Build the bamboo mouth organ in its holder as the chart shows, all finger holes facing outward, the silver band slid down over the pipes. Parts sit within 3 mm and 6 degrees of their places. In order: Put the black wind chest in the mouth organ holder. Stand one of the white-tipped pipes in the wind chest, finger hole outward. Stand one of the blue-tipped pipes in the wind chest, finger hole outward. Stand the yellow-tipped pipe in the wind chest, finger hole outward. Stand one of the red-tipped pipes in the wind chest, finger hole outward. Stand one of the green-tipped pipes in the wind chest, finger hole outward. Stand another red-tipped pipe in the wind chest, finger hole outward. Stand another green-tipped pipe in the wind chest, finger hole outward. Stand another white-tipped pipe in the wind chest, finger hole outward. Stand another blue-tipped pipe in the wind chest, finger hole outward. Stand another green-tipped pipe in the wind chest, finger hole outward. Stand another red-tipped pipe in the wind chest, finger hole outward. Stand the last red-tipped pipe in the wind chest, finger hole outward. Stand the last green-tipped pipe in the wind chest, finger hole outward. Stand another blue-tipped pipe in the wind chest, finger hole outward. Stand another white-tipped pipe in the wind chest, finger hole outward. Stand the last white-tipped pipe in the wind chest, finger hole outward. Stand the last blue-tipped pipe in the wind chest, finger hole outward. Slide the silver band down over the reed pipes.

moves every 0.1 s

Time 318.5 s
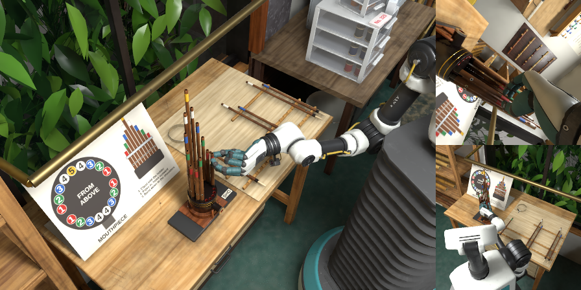C550 R499725429401498515485500401013t514533624i523561625m506561625r490540565l479539559e622743469

R525506500499500496500r500500501
R522517509498499489500r500500501
R515526519496498483500
R509529525495498479500
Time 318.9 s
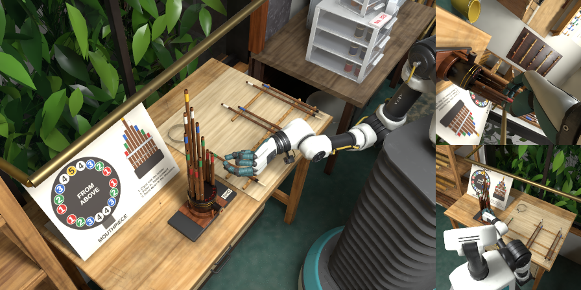C550 R507734434402516513486498401013t514533624i523561625m506561625r490540566l478539559e629743475

R504527527494499478500
R501525526493501477500
R496521523493502478500
R491517521493504478500
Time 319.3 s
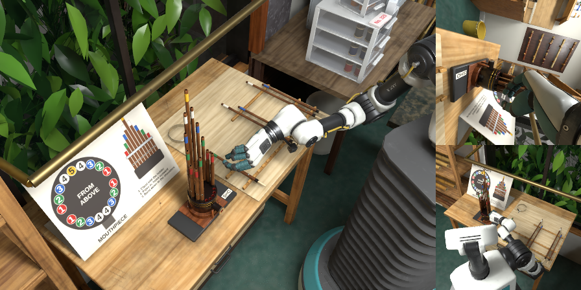C550 R507746445413548511484493402013t514533624i523561625m506561625r490540566l478539559e624737494

R487514520493505478500
R486511519493505478500
R486509519492506478500
R486508520492507479500
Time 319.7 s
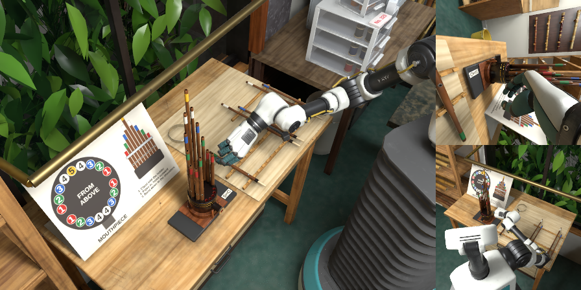C550 R502751453431571511474490404013t514533624i523561625m506561625r490540566l478539559e612729504

R487507520492508479500
R488505521493508479500
R490503522493508480500
R492503523492509480500
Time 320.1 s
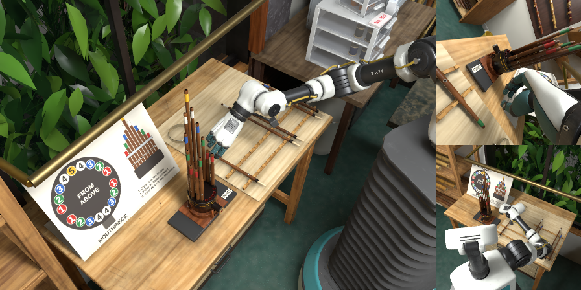C550 R497756463460591508458489410013t514533624i523561625m506561625r490540566l478539559e601721508

R494503523492509480500
R496503524492509480500
R498505524492509481500
R499509523492509484500
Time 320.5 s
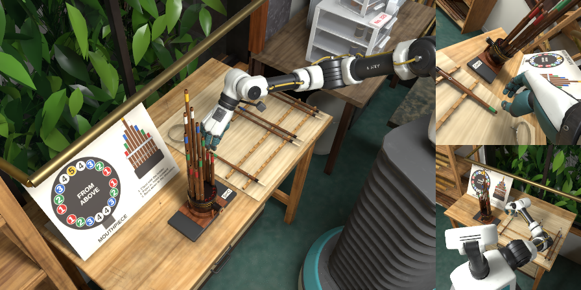C550 R497759473488599499444493418013t514533624i523561625m506561625r490540566l478539559e593715509

R500513517494507488500
R501515508497504494500
R501513501
R501508500501500500500
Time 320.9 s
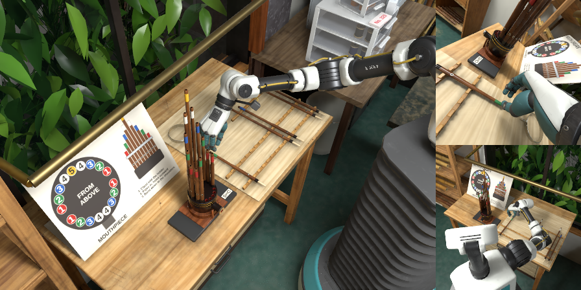C550 R497765477497600496439494421013t514533624i523561625m506561625r490540566l478539559e591715508

R501503499
hold
hold
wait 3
R501497500
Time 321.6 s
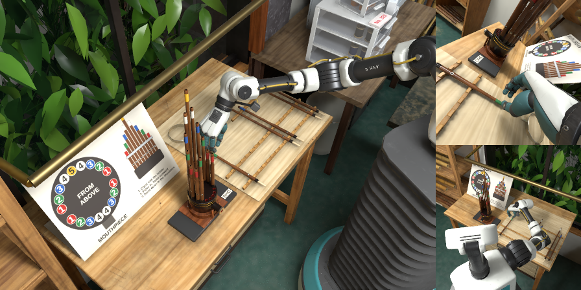C550 R497766477497600496439495421013t514533624i523561625m506561625r490540566l478539559e591715507

hold
hold
hold
R501506499500501500500
R501513499
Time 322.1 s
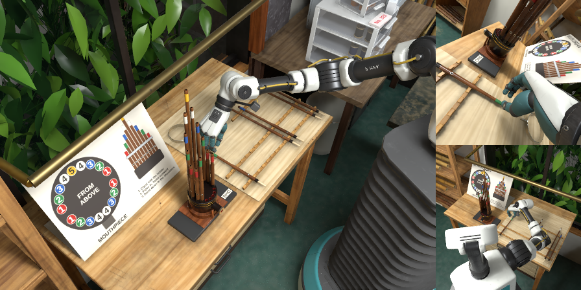C550 R497767477497600496439495421013t514533624i523561625m506561625r490540566l478539559e591715506

R500517499
R500516499500500500500
R501514499
R501511499
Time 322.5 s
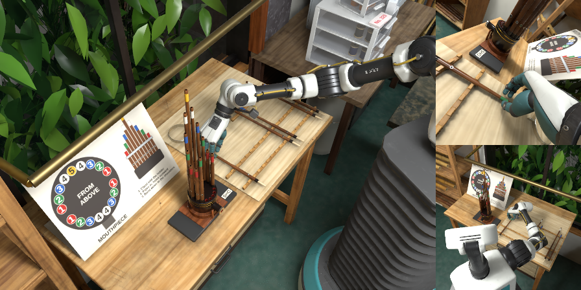C550 R496774477497600496438495421013t514533624i523561625m506561625r490540566l478539559e590718502

R501507499
R501503499
hold
hold
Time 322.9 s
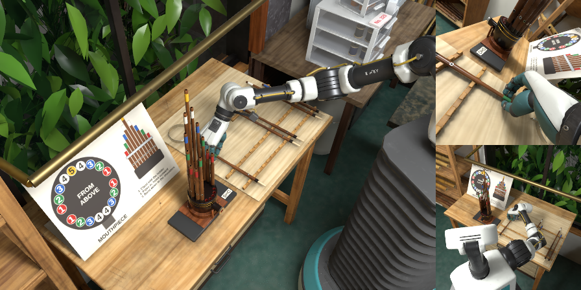C550 R496777477497600496438495421013t514533624i523561625m506561625r490540566l478539559e590719501

hold
Rt501504501i500497501m500495500
hold
Rt500505500i500496500m500494500
R501497499t500502500i500494500
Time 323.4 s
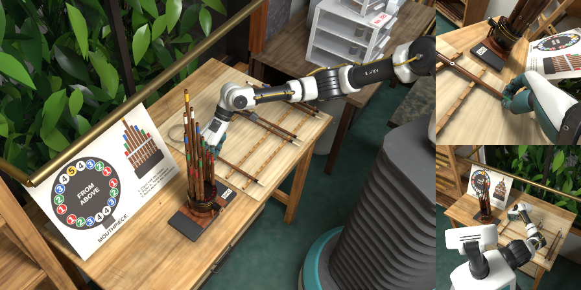C550 R496777477497600496438495421007t515535625i523557626m506557626r490540566l478539559e590719501

Rt500501499i500494499m500500499
Rt500505498i500499499m500497498
Rt501511497i499498499m500496498r500500499l500500499
Rt502516495i499496498m500493498r500500497l501500497
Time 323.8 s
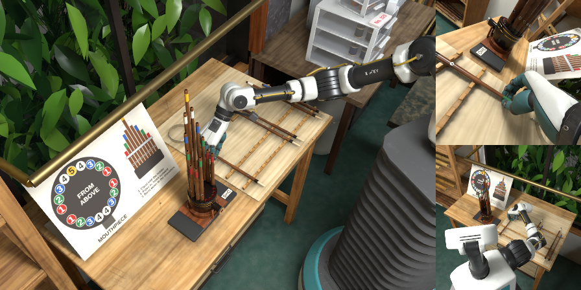C550 R496777476497600496438495421005t515536625i524557626m506556626r490540565l478539559e590719501

Rt502517495i499493498m500492497
Rt501515495i499493497r500500497l501501497
Rm499492496r500500497l501501497
hold
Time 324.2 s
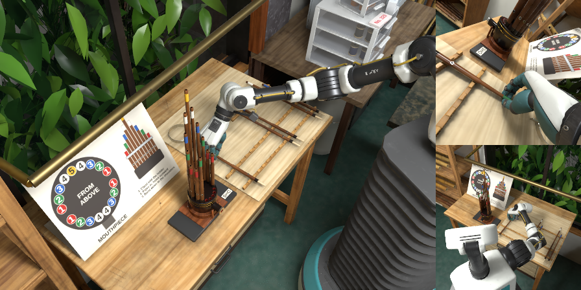C550 R496777476497600496438495421004t515537625i524556625m506556626r490540561l479540555e590719501

Rr500500497l500500498
hold
Rr500501497l500500498
R502492500
R502481500
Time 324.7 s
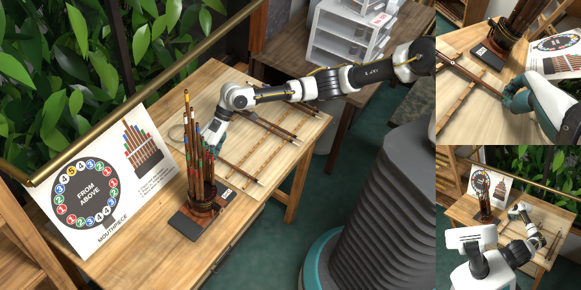C550 R496776476497600496438495421004t515537625i524556625m506556626r490541558l479540552e590718502

R502473496500499500500r499501498l500501499
R502471490499498500500
R504477477499495502500
R508484461500490505500m500492496r500502499l500501499
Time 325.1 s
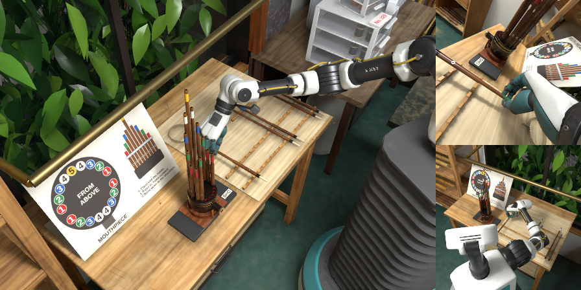C550 R497766472496600495441494419004t515537625i524556625m506556626r490541556l478541551e590717504

R514486454501487509500
R519481458501487514500
R520476467501489518500
R518474476501492520500
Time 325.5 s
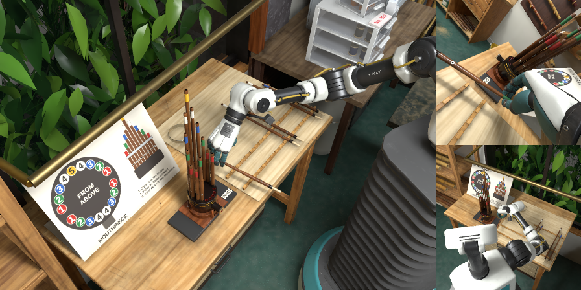C550 R503758455478597495459486410004t515537625i524556625m507556626r490543556l478542551e597722504

R513473482500494521500
R508474486499496522500
R505473489499498523500
R504473491499499523500
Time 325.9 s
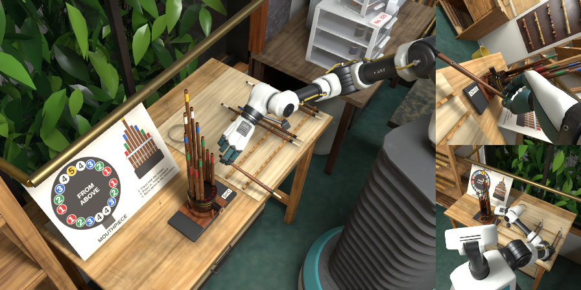C550 R505747449448585493471474408004t515537625i524556625m507556626r490543556l478542551e606721511

R503469491499498522500
R503465490499497522500
R503462489501497522500
R504462489504497522500
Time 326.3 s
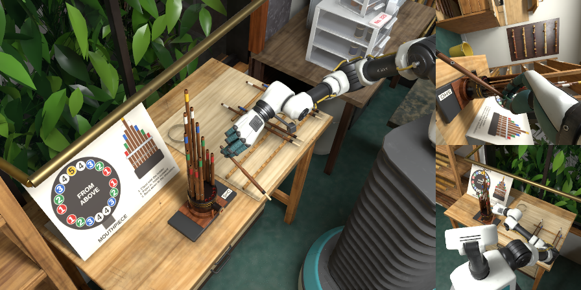C550 R506732445424565490484466407004t515537625i524556625m507556626r490543556l478542551e611721515

R507464488508497521500
R510468487510498520500
R510470485511499519500
R506470483512499519500
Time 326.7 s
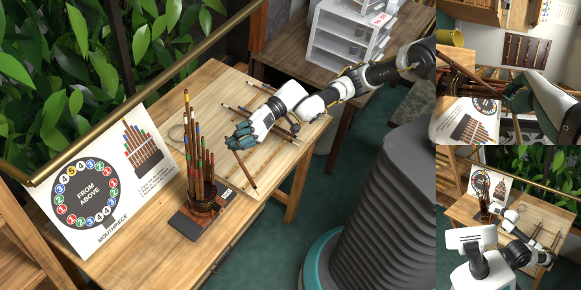C550 R509718440409540494496476403004t515537625i524556625m507556626r490543556l478542551e614726510

R504470480512500519500
R504471478511501519500
R505471479511501519500
R504471482510500518500
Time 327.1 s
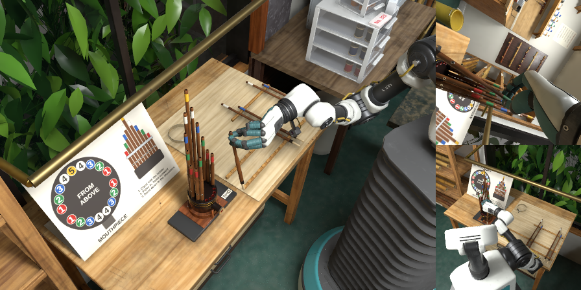C550 R510704432401514499500492400004t515537625i524556625m507556626r490543556l478542551e616737490

R501479488508499513500t502514495m499491496
R496490493504500508500
R494499497502500504500
R496500498
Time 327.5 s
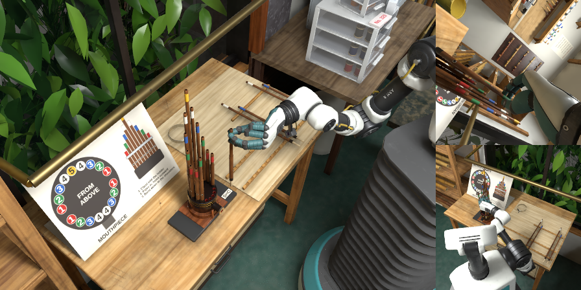C550 R509699429400501500500499400004t516537625i524556625m507555625r490543556l478542551e616740482

hold
hold
R501499499
hold
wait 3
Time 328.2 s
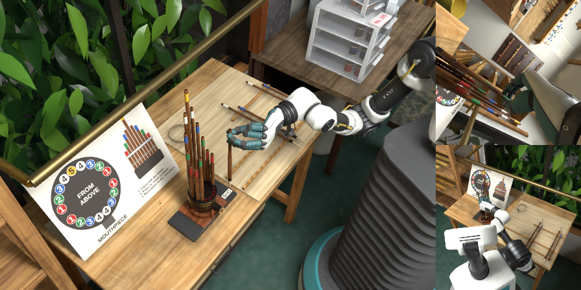C550 R508699429400500499501500400004t516536625i524556625m507555625r490543556l478542551e615739482

R501499498
hold
hold
hold
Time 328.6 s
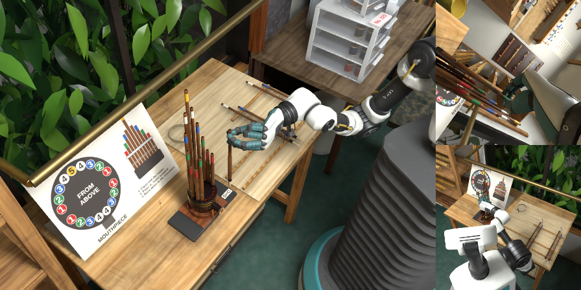C550 R508699429400500499501500400004t516536625i524556625m507555625r490543556l478542551e616740481

R493502497502501501500
R486504495504501501500
R483505493504502501500
R483505494504502501500
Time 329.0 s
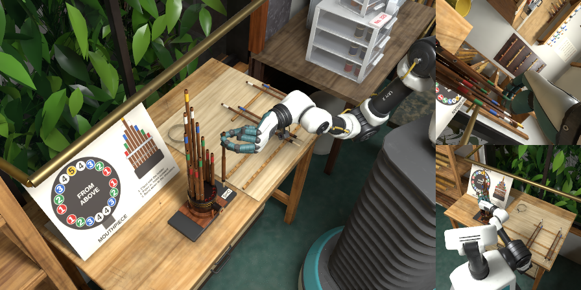C550 R504701428400499501499503400004t516536625i524556625m507555625r490543556l478542551e613740476

R486505496
R489504500
R493502501
R497501501
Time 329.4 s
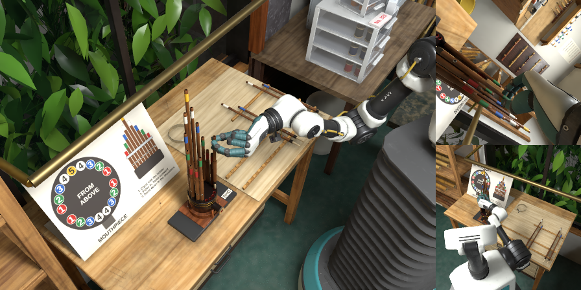C550 R498703427400498502498506400004t516536625i524556625m507555625r490543556l478542551e610739475

hold
R501499499
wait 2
R501499499
R501500499501499500500
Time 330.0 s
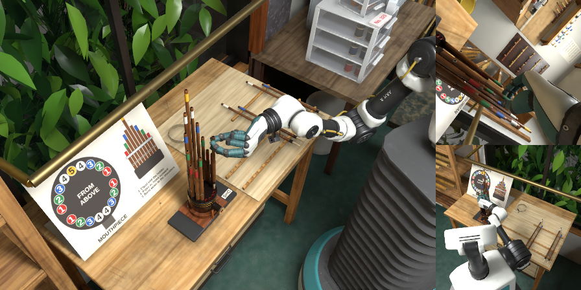C550 R498704427400499502498506400004t516536625i524556625m507555625r490543556l478542551e610739475

R501502499
R501502500
R501501499
hold
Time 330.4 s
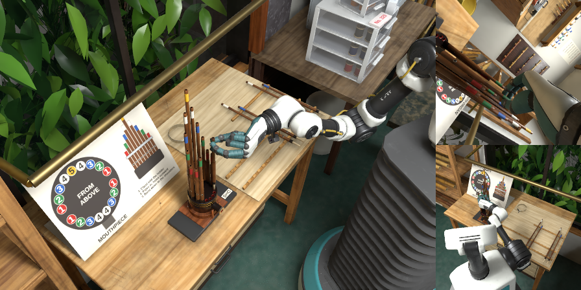C550 R498705427400499501499507400004t516536625i524556625m507555625r490543556l478542551e610739476

Rt500515495m499491495
hold
R501499500
R501501500499500500500
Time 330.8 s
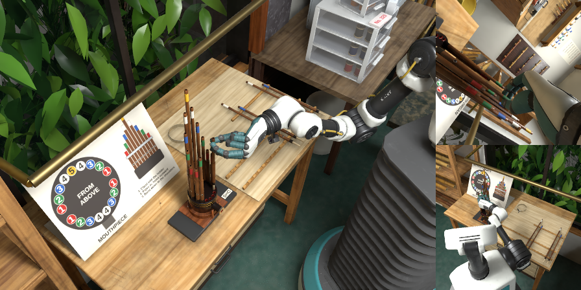C550 R497705427400499501499507400004t516536625i524556625m507555625r490543556l478542551e610739476

R502504500
R502506500
R501506499500500501500
R501506499
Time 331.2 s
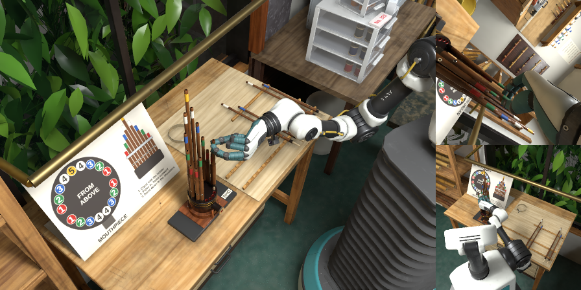C550 R498708427400498501499506400004t516536625i524556625m507555625r490543556l478542551e612740476

R501507499
R501507499
R501506499
R501504500
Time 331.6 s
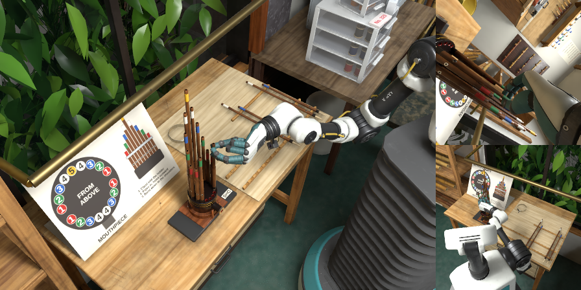C550 R498711427400498501499506400004t516536625i524556625m507555625r490543556l478542551e614740476

hold
hold
hold
Rt500507498i499497499m499496498
Rt501500500i500499500m500499500
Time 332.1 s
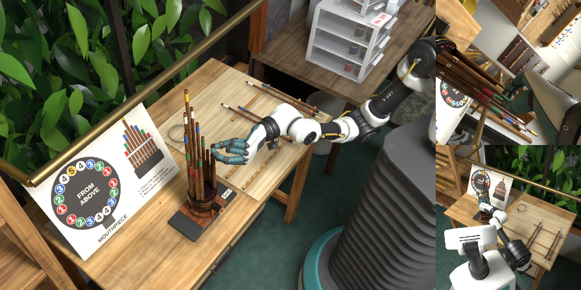C550 R498712427400498501499506400005t516536625i524556625m506555625r490543556l478542551e614740477

Rt500498500i500502500m500502500
Rt500496500i500504500m500504500
Ri500505500m500504500
Ri500503500m500504500
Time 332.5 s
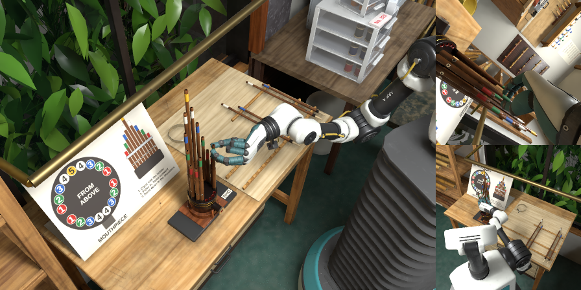C550 R498712427400498501499506400012t516532625i524560625m506558625r490543556l478542551e614740477

Rr500499502l500499501
Rt500501499r500498506l500498505
Rr500498504l500498504
Rt499501500r500499507l501499506
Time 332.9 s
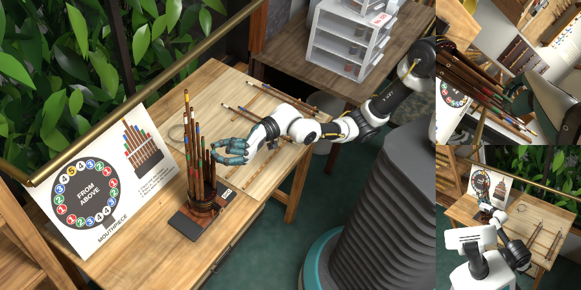C550 R498712427400498501499506400013t516533624i524561625m506561625r490541560l478540555e614740477

Rr500499505
Rr500499505l501500504
Rr500500502
R507498499r500500501
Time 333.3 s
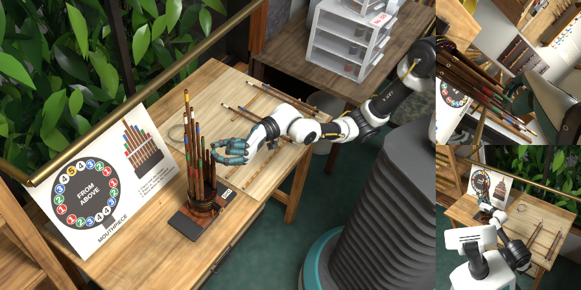C550 R498712427400498501499506400013t515533625i524561625m506561625r490540566l479539559e614740477

R519498499
R524506500499499497500
R520518502499499491500
R515528507498498485500
